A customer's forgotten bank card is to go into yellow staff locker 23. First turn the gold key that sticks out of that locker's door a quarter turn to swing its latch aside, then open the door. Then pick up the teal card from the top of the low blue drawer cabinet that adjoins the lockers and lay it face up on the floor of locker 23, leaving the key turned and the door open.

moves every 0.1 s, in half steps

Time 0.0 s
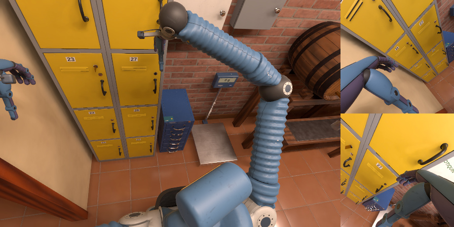C552 R500614410500600500483500599116t515473639i523611642m506611642r489611637e619612376 L402609337500600500517500401116t515527639i523389642m506389642r489389637e387633222

R504496498 L504496498
Li499500500m500502500
Li497500500m499521499r500512501
Li495500500m498554482r499550491
Li494500500m500567458r500572464
Li495500500m502549443r502561437
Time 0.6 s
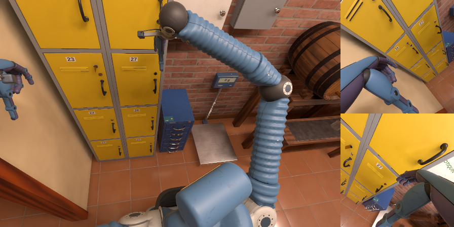C552 R500614410500600500483500599116t515473639i523611642m506611642r489611637e619611376 L402609337500600500517500401090t515527639i517389642m505455611r489454614e387633222

Lr502528446
Lm501505482r502506476
Lm500501495r501500492
Lt500499500i500501500r500500496
R512506497t500502501i500499500m500499500r500498500 L508506503502504506500t500498501
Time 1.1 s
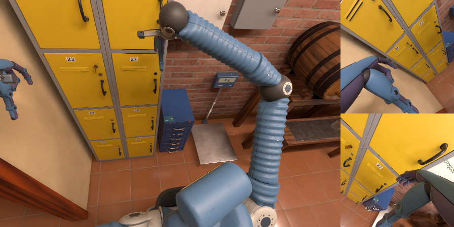C552 R501614410500600500483500599116t515473639i523611642m506611642r489611637e619611376 L402609338500600500517500401084t515527639i515390642m506466581r491469571e387633222

R526522496t500506502i500496501m500498500r500495500 L515520515509510513500t500493503i500508502m500500498r500500498
R544538499t500503501i500497500m500497500r500497500 L520534525513514521500t500495502i500502500m501500500r500499500
R560554500t500504501i500496500m500496500r500496500 L524544531514518527500i500504500m500500501
R568562498t500511503i500491500m500493500r500495500 L526548532516520529500t500497500m500500501
R570564498t500504501i500500499m500499500r500499500 L526548532516520529500i500504499
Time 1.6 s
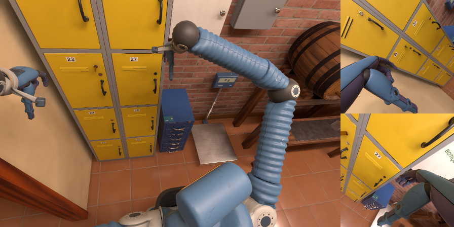C552 R514628410500600500483500598104t515484642i523602643m506604642r490604637e633618380 L406620346479597513500514401074t515519641i515395643m507466581r491468571e382641222

R570564498t500504500i500499500m500498500r500497500 L524550531516520529500t500495500i500504500r500501500
R570566498i500498500m500495500r500495500 L522550531516520529500t500496500i500504500
R570566498t500503499i500495500m500492500r500495500 L524550531518520529500t500495501i500505500
R568568500t500503501i500495500m500495500r500495500e570540506 L524550533518518529500t500496503i500505500
R568566502t500503502i500495500m500495500r500495500 L524552533516520529500t500495500i500505500
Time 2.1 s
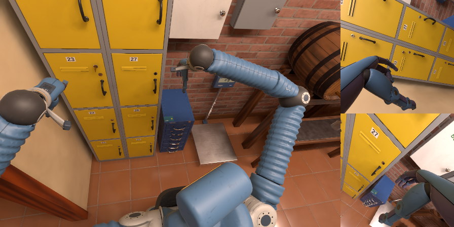C552 R531646410500600500483500598096t515487642i523599642m506598642r490598637e653629383 L410633356458585533478526406064t515513643i515403642m507466581r491469571e375655226

R568566506t500505500i500495500m500495500r500495500 L522552531514520529500t500498501i500505500
R567568510t500506499i500493500m500495500r500495500 L522552531516520529500t500497499i500505500
R567568512m500495500r500495500 L522552533516520529500t500496499i500505500
R565568514t499505500i500495500m500495500r500495500 L520554533516520529500t500492499i500507500
R563568516t499506501i500495500m500495500r500495500e562548492 L520554533516520529500t500492500
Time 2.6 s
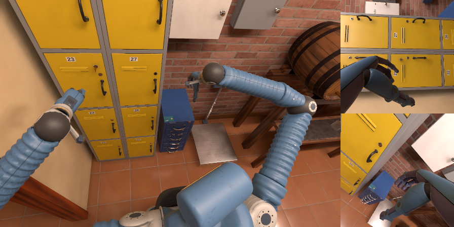C552 R548665413500600500483500598083t514491645i523590642m506590642r490590637e672642383 L415647366446565553454529416054t515508645i515412642m507466581r491469571e367674234

R563570520t500508499i500492500m500495500r500495500 L520554533516520529500i500507500
R564568522t501508499i500495500m500495500r500495500 L520552531516520529500t500492499i500505500
R562570526t500506501i500495500m500493500r500493500 L520552533516518529500t500494500i500505500
R560570528t500505501i500495500 L520554533516518529500t499495501i499505500
R560572532t500505501i500492500m500493500r500493500e551552485 L520554533516520529500t499495501i500505500e508644562
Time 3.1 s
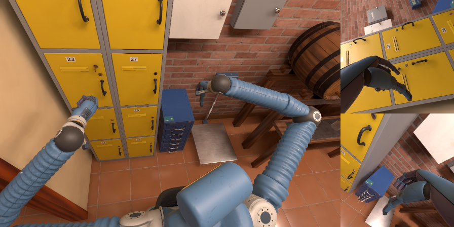C552 R564685420500600500483500599062t515503644i523580642m506581642r490581637e688656379 L419661377442541571432525431039t515497643i515421642m507465581r491469571e363708251

R558570534t500504500i500495500m500495500r500495500e549550483 L518554533516520529500t499495501i500505500e517636543
R558570534t500506500i500495500m500493500r500495500e547550483 L518554531516518529500t499492501i500507500e522622527
R558570536t500504500i500495500m500495500r500495500e545552481 L516552531516518529500t500490501e527612514
R559572538t500505501i500495500m500495500r500495500e541552481 L516554533516520529500t500489500i500507500
R557572541t500505500i500495500m500495500r500495500e541548479 L516554535516520529500i500505500
